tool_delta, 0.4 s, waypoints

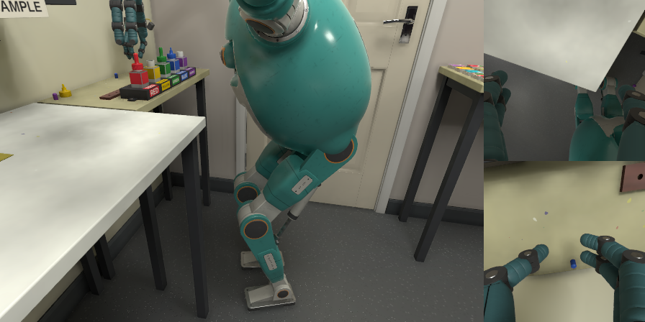R -423 162 1228, -12 99 -1, -30 -5 -95, 37, tips 0 -28 145, 12 27 146, -12 27 146. L -209 41 622, 0 100 0, -10 0 100, 126, tips 0 75 145, 12 -74 147, -12 -74 147. Base. Camera 1056, 0 46 89, 100 -1 0

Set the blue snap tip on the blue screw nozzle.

R404513560496489479499t500500500i500500500m500499500 L500500500500500500500 B500500500
